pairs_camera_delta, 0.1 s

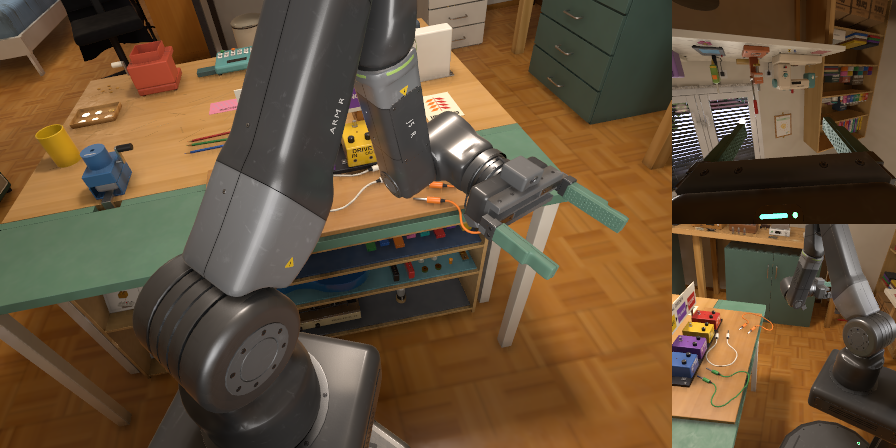R 273 20 462, 53 60 -60, 85 -41 34, 110. Camera 631, -13 -70 -70

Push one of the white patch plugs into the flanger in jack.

position x=+3 y=+14 z=+13 rotation rx=+0.1 ry=+0.0 rz=+0.0
